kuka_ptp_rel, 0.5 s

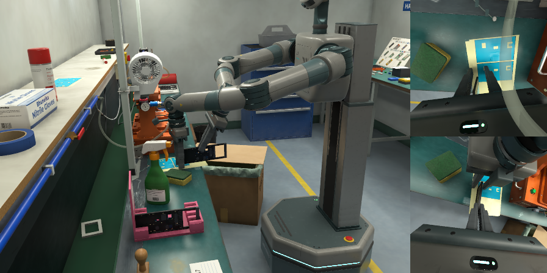R joints 83 -20 -97 64 60 -89 78, 635 231 78, 43 -14 -89, 11 -97 21, 5. L joints 80 28 -93 68 84 -81 51, 728 233 14, -2 2 -100, 19 -98 -2, 35. Torso joints 630. Base. Camera 784 1659 632, -11 -94 -33, -99 13 -3

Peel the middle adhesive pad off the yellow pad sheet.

R: GRIP(0.0)
L: GRIP(35.3)
